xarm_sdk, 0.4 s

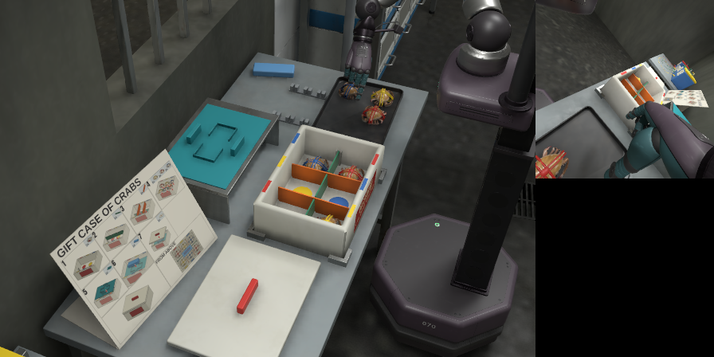R 396 64 183, 9 2 -100, -26 97 0, 66, tips 15 -9 124, 15 100 125, 6 43 74, -10 40 66, -21 39 59. Base. Camera -12 1779 1429, 28 -67 -69, -92 -39 0
arm.set_servo_cartesian([396.3, 64.4, 183.0, 179.9, 5.2, -164.9])
arm.set_gripper_position(582)
arm.move_thumb(15.3, -9.0, 124.0)
arm.move_index(15.1, 100.3, 125.4)
arm.move_middle(6.4, 43.2, 74.1)
arm.move_ring(-10.0, 40.2, 66.0)
arm.move_little(-21.1, 39.4, 59.3)
base.move(0.0, 0.0, 0.0)

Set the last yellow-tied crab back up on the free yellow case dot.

arm.set_servo_cartesian([374.8, -46.0, 153.3, 180.2, 5.6, -190.9])
arm.set_gripper_position(581)
arm.move_thumb(15.2, -8.4, 123.5)
arm.move_index(15.1, 102.4, 124.7)
arm.move_middle(6.4, 43.2, 73.6)
arm.move_ring(-10.0, 40.2, 65.2)
arm.move_little(-20.8, 39.4, 59.5)
base.move(-0.1, 0.2, 0.0)
